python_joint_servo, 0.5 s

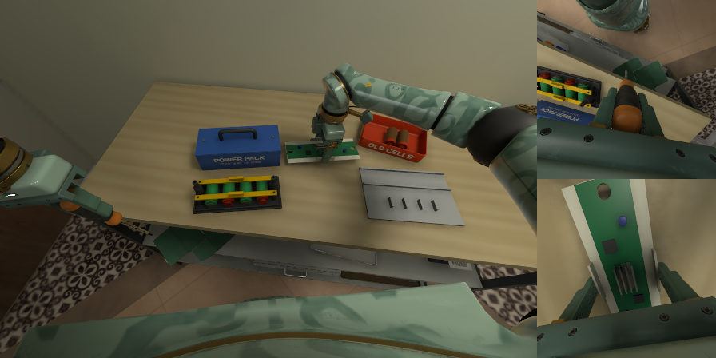R joints 79 33 -84 78 -135 98 106, 553 -209 33, 0 0 -100, -100 2 0, 84. L joints 61 81 -49 139 -116 106 -162, 320 285 185, -1 -20 -98, 7 98 -20, 29. Torso joints 320. Base. Camera 143 -6 522, 54 -5 -84, -9 -100 0
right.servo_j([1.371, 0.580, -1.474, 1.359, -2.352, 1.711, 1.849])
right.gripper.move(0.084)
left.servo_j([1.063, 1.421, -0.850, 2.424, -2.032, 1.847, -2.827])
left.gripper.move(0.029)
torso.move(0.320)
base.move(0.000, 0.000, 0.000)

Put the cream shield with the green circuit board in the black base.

right.servo_j([1.540, 0.557, -1.471, 1.546, -2.337, 1.925, 1.947])
right.gripper.move(0.081)
left.servo_j([1.063, 1.421, -0.850, 2.423, -2.031, 1.847, -2.828])
left.gripper.move(0.000)
